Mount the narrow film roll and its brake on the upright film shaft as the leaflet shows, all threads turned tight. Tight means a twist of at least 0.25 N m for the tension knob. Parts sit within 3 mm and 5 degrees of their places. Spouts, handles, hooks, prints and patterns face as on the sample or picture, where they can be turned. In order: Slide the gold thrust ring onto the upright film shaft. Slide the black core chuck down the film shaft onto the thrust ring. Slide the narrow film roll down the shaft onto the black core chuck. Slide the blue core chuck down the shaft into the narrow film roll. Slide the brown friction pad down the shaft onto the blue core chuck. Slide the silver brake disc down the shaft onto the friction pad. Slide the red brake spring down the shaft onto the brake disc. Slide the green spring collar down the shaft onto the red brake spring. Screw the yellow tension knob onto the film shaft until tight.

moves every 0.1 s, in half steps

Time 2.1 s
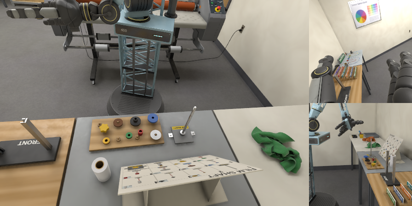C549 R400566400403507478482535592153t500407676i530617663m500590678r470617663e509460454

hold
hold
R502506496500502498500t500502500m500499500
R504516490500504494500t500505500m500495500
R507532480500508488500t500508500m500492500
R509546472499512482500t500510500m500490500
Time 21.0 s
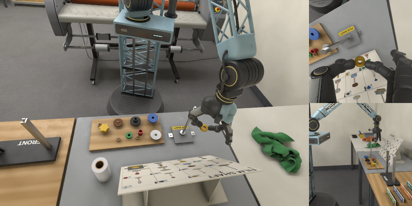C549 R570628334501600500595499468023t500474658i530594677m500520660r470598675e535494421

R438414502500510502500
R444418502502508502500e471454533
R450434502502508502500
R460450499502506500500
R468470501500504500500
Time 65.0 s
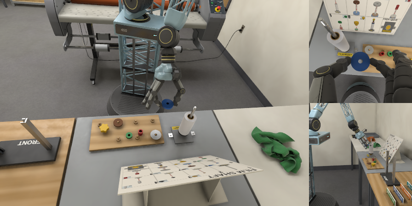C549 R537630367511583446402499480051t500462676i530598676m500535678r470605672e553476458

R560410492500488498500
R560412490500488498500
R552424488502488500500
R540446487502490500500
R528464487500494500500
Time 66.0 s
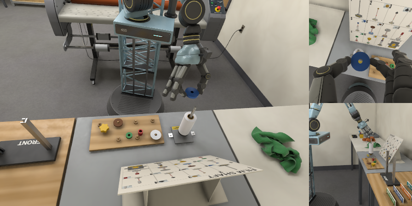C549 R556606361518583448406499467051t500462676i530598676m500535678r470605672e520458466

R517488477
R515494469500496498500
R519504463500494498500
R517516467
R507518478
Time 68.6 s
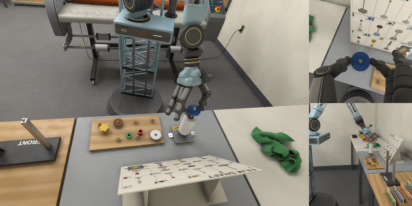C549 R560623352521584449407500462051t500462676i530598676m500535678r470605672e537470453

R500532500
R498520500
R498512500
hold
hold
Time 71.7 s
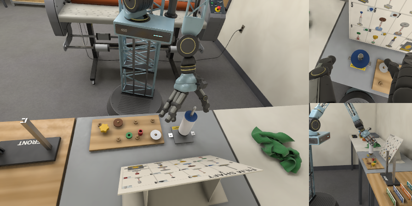C549 R559631354521584449407500462142t500416676i530623659m500581678r470623659e549477451

R465482535508494498500t500510500m500490500
R453498536514490496500t500508500m500490500e429472483
R445514536518490497500t500507500m500489500e431482472
R443520532518492497500t500506500m500489500
R437520528518500499500t500507500m500489500
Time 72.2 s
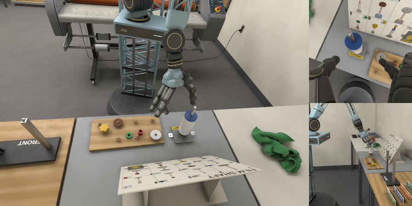C549 R546632363526588461410507457115t500427676i530623659m500565678r470623658e533471448

R427524525518512501500t500507499m500489500
R423528517518522503500t500508499m500488500
R422528513518530505500t500508500m500488500
R424526509518534507500t500509500m500488497e497510482
R430524504516534507500t500509500m500488492
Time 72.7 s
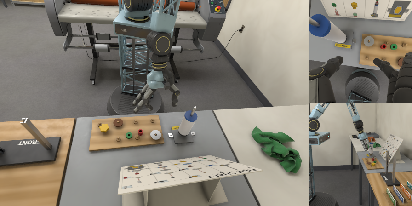C549 R526639367514594471402509480086t500438676i530623659m500547677r470623658e525471442

R434522502514534506500t500509500m500489487
R436522500514536505500t500509500m500495493
R436520500514536504500t500509500m500496493
R440520498512536504500t500510496m500498495
R440520496512536504500t500511491
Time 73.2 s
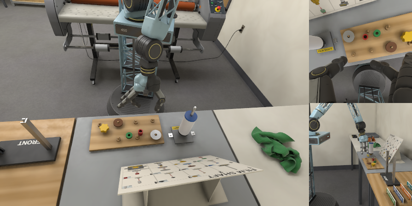C549 R510645367504598479401506513062t500451674i530623659m500536663r470623658e533478437

R440520498514536504500t500511486
R442520498514536502500t500505493
R440520496514536501500t500504493
R438520496514536500500t500502495
R440522496512536500500t500501501i500501499m500496499r500501499
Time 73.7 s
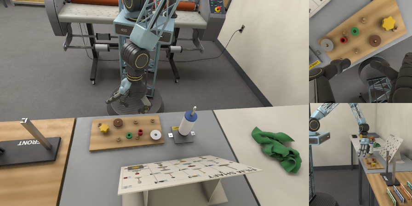C549 R494650367499600492411502545051t500462661i530623659m500536662r470623658e540489429

R442524498512534498500t500497503i500502498m500500501
R450524498510530498500t500500499m500500501e499544458
R458524499508524498500i500503497r500502498e497538464
R474522499506516498500m500501500r500503497
R482516501504510498500
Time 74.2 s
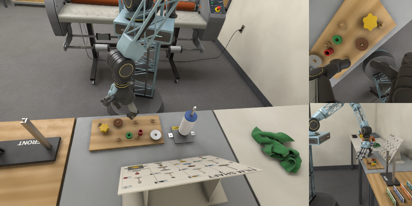C549 R484656366500600500423500563051t500462661i530622659m500536663r470622659e540499419

R492512498
R498508500
hold
hold
hold
R494506492
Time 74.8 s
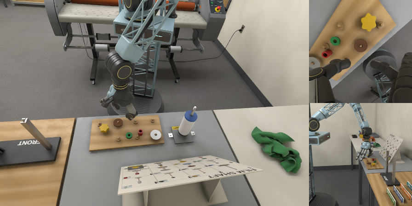C549 R483657366500600500423500564051t500462660i530622659m500536663r470622659e539501417

R488514486
R481526477
R477536473
R479538477
R485532485
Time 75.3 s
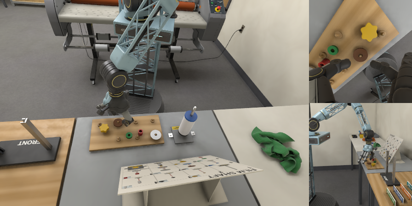C549 R478664361500600501423500564051t500462660i530622659m500536663r470622659e535507410

R494528492
R496528496
R498522498
R500512498
R500504500
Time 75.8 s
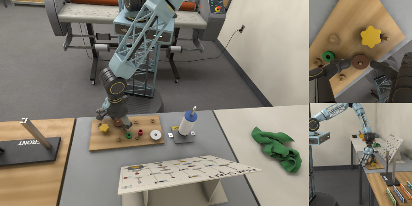C549 R477670360500600500423500564051t500462660i530622659m500536663r470622659e533512407

hold
hold
hold
Rt500501498i500503498m500498497r500502498
Rt500504498m500495498
Rt500508498m500492498
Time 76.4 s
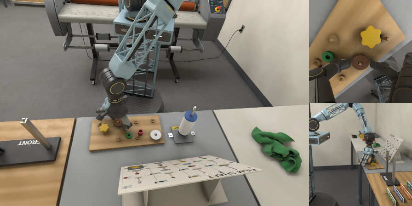C549 R477671360500600500423500564048t500463658i530623658m500534661r470622660e533512407

Rt500510499m500490499r500503497
Rt500509500m500489500
Rt500496502m500498499
Rt500497501i500496504m500495497r500501499
Rt500498499i500493506m500495496r500498502
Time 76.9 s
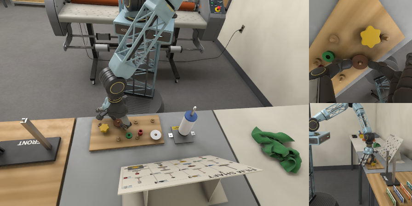C549 R477670360500600500423500564040t500466659i530624657m500529661r470620661e533511407

Rt500504498i500493506m500492498r500496503
Rt500505497i500493506m500494499r500496503
Ri500493505
Rr500495503
Ri500497502r500495504
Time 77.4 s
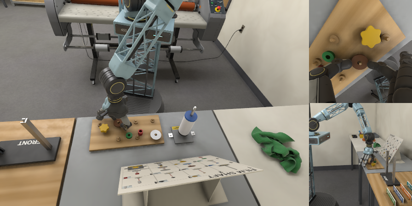C549 R477670360500600500423500564039t500466658i530613667m500528660r470615665e533512407

R500500500i500494504m500493498r500493505e510504502
R500492500t500505498i500492505m500492498r500492505
R500484500i500492505r500496503
R500472500i500493504r500496502
R502464500i500494503r500496502
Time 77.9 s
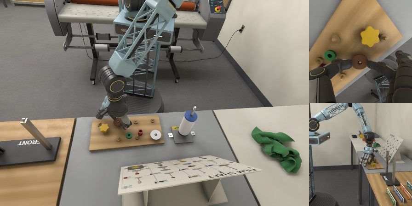C549 R477667360500600500423500564038t500466658i530604672m500527661r470607671e534510408

R510458504i500495503r500498501
R520454507500498500500i500495502r500496502
R545450514500494500500
R567450522500490500500
R585448527500490500500i500497501r500496502e556458568
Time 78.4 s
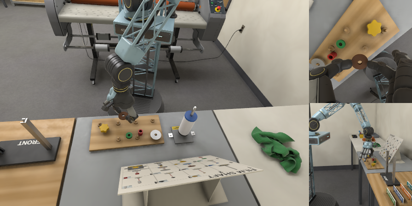C549 R486655362500600500421501561038t500466658i530597675m500527661r470601674e540500418

R591444529502488500500e561458574
R595442529502488500500
R595444525500488500500r500498501
R595444521500488500500
R597442517502488500500
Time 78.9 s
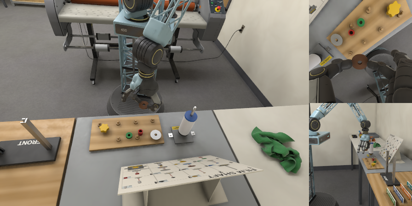C549 R510640369500600499415500553038t500466658i530595676m500527661r470598675e553488439

R597442513502488500500e541476575
R598444509502488500500
R598444503500488500500
R598442497500488500500
R596442493500488500500
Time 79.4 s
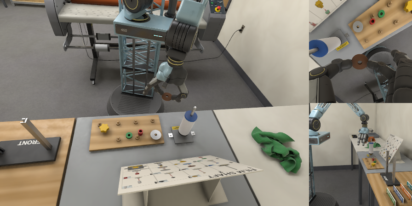C549 R536625371500600499410500543038t500466658i530595676m500527661r470598676e561483457

R598444489502488498500
R594448487502488498500e521500535
R586452487500488500500
R574464489500490500500
R558474492500494498500
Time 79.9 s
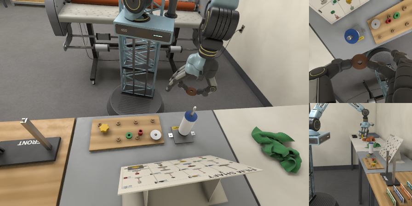C549 R559612368499600500406499534038t500466658i530595676m500527661r470597676e567482466

R540488493500496498500
R530498495500496498500
R518506499
R506506498
R500504500
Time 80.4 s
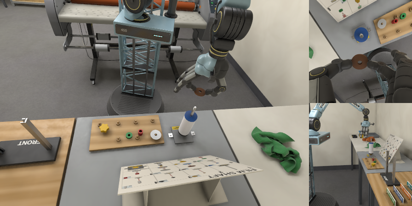C549 R566612367500600500405500531038t500466658i530595676m500527661r470597676e568483466

hold
hold
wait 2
R496500490
R493502478
R487504462
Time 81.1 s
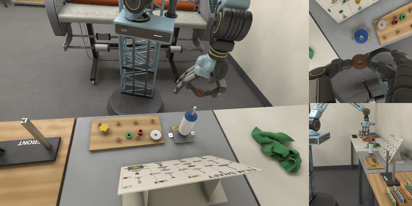C549 R565612365500600500405500531038t500466658i530595676m500527661r470597676e568484465

R480506451
R478506443
R478508447
R485510461e503522468
R491510474
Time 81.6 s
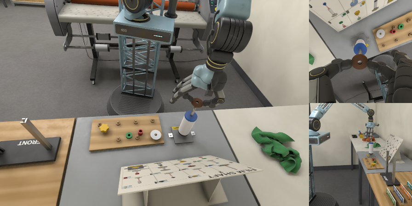C549 R561614352500600501405500531038t500466658i530595676m500527661r470597676e567490454

R496514488
R498518496
R498522500
R500522500
R500522500
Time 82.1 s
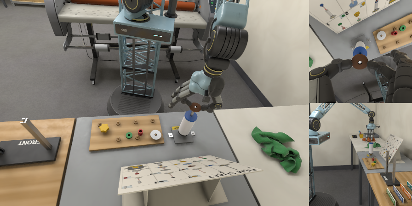C549 R560619351500600500405500531038t500466658i530595676m500527661r470597676e568493451

R500524500
R500528500
R500534500
R500536502
R498536500
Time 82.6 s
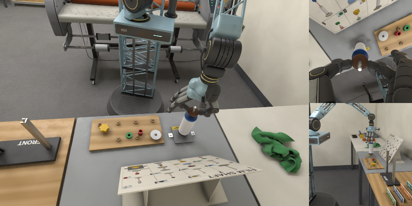C549 R560627351500600500405500531038t500466658i530595676m500527661r470597676e570496448

R498532500
R498524500
R500514500
R500508500
hold
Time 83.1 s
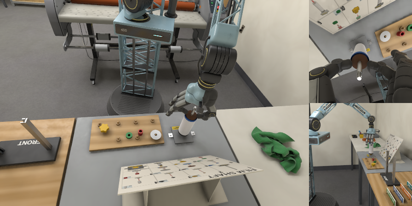C549 R560632351500600500405500531038t500466658i530595676m500527660r470597676e570499446

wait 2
Rt500502499m500496499
Rt500501500m500499500
Rt500499500m500501500
hold
Rt500498500m500502500
R500502502t500498500
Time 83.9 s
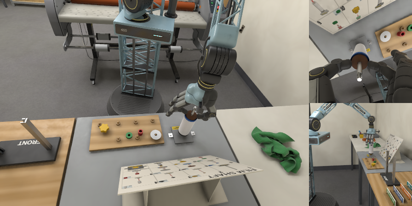C549 R560632351500600500405500531041t500465658i530595676m500529660r470597676e570499446

Rt500494502i500502499m500506500r500502499
Rt500490508i500515492m500511506r500514492
Rt500494507i500520489m500511508r500517490
Ri500520488m500506506r500516490
Rt500502500i500516489m500501502r500513491
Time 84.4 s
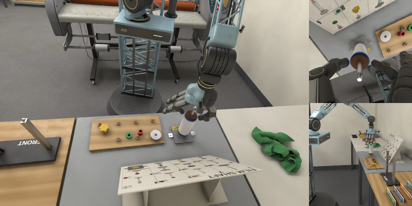C549 R560633351500600500405500531060t500457665i530615665m500540667r470615665e570499446

Ri500511492r500509492
R500494500
R500486500i500503497r500505496
R496474496500498500500t500500501r500505496e500494508
R492464490500494500500t500500501i500503497
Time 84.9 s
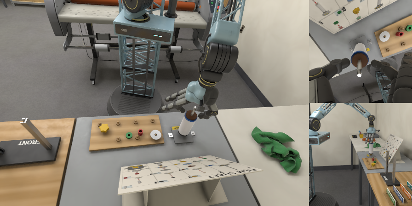C549 R560629350500600500405500530057t500459664i530622660m500540667r470621661e570498447

R483468479500490500500i500504496r500505496
R473480463500484500500
R462492445500476500500
R454498434500468500500r500502498
R448502432500464500500
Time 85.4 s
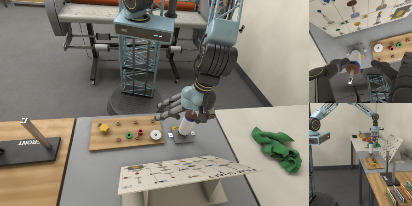C549 R551625338500600500400500510058t500459665i530622660m500540667r470622659e564498439

R446506436500464500500r500503497
R448512450500464500500
R451520470498464500500
R452526490498464498500e471502475
R452534506498464498500
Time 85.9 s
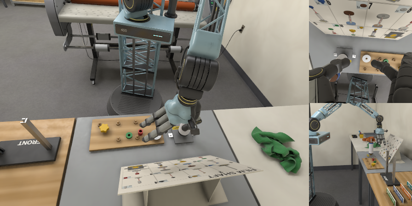C549 R538630329500600500403500477057t500459665i530622660m500540667r470622659e554501427

R455542520500464500500
R457546536500464500500
R458552548500464500500
R456556556498464500500
R460558557500466500500
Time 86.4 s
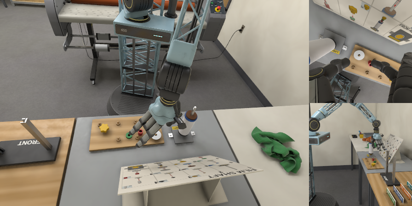C549 R527644340500600500416500446057t500459665i530622660m500540667r470622659e547498424

R462554557500468500500
R468552551500470500500
R473546541500476500500
R483536529500484500500
R489528516500490502500
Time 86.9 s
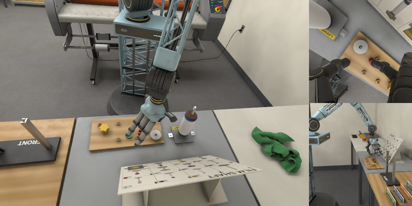C549 R520656350500600500429500429057t500459665i530622660m500540667r470622659e539496421

R492520510
R496514504500498500500
R498508502
hold
hold
hold
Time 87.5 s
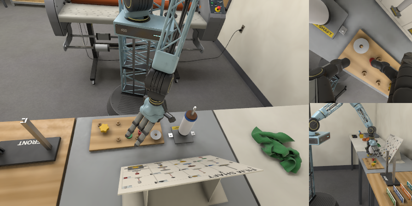C549 R519658351500600500431500428057t500459665i530622660m500540667r470622659e539498420

hold
R506506494
R514514488
R521526479e522530487
R525532477
R521534479
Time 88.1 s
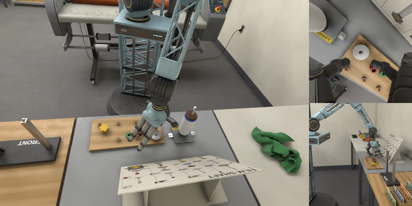C549 R523663348500600500431500428057t500459665i530622660m500540667r470622659e542503417

R513532486
R506530492
R504526496
R502520498
R500512500
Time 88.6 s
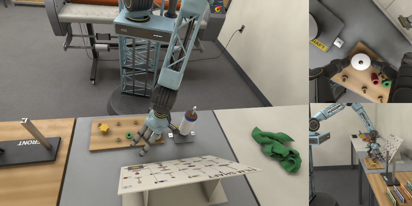C549 R526670345500600500430500428057t500459665i530622660m500540667r470622659e543509413

R500506500
hold
Rt500499500
hold
hold
R500506500t500503495i500503497m500496495r500502498
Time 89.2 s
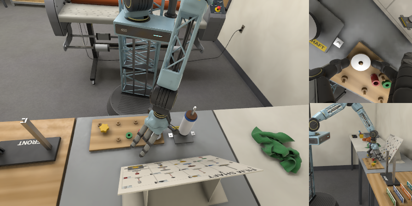C549 R525671345500600500431500428057t500459664i530622660m500539666r470622659e543509413

R500508500t500507494m500493494
R500508500t500510495m500490495
R500504500t500510497m500501501r500503497
R500502502t500498504i500503497m500498500r500503497
Rt500499504i500500499m500494499r500499500
